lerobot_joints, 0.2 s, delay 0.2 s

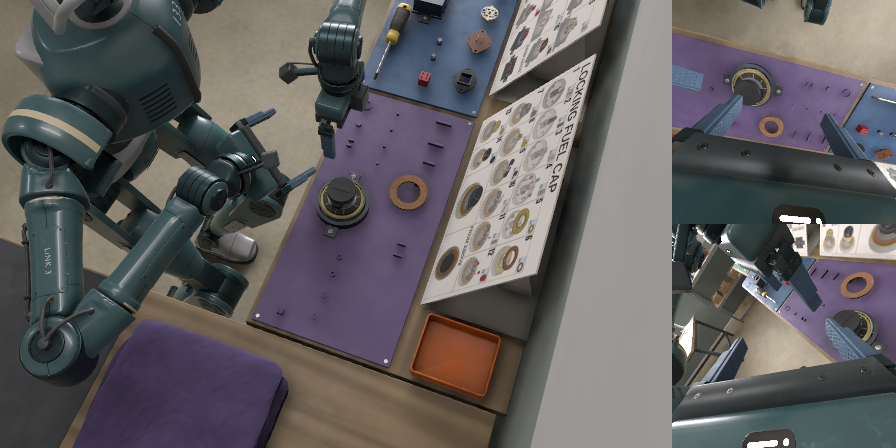R joints 81 63 -79 141 -98 33 37, 347 -33 179, 27 85 -46, 77 -47 -43, 110. L joints 97 24 -81 102 -81 100 -101, 414 49 155, 0 0 -100, 0 100 0, 110. Torso joints 320. Base. Camera 696 -619 1182, -19 42 -89, 93 36 -3
{"right_j1.pos": 80.6, "right_j2.pos": 63.2, "right_j3.pos": -78.7, "right_j4.pos": 140.8, "right_j5.pos": -98.2, "right_j6.pos": 32.7, "right_j7.pos": 37.5, "right_grip.pos": 100, "left_j1.pos": 97.0, "left_j2.pos": 23.7, "left_j3.pos": -81.1, "left_j4.pos": 101.7, "left_j5.pos": -81.3, "left_j6.pos": 100.1, "left_j7.pos": -100.7, "left_grip.pos": 100, "t1.pos": 320.4, "forward.pos": 0.0, "left.pos": 0.0, "turn_left.pos": 0.0}

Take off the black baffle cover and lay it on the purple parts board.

{"right_j1.pos": 88.3, "right_j2.pos": 59.4, "right_j3.pos": -85.8, "right_j4.pos": 140.7, "right_j5.pos": -112.7, "right_j6.pos": 43.9, "right_j7.pos": 45.5, "right_grip.pos": 100, "left_j1.pos": 97.2, "left_j2.pos": 23.6, "left_j3.pos": -80.9, "left_j4.pos": 101.5, "left_j5.pos": -81.0, "left_j6.pos": 100.3, "left_j7.pos": -100.7, "left_grip.pos": 100, "t1.pos": 318.2, "forward.pos": 0.0, "left.pos": 0.1, "turn_left.pos": 0.0}
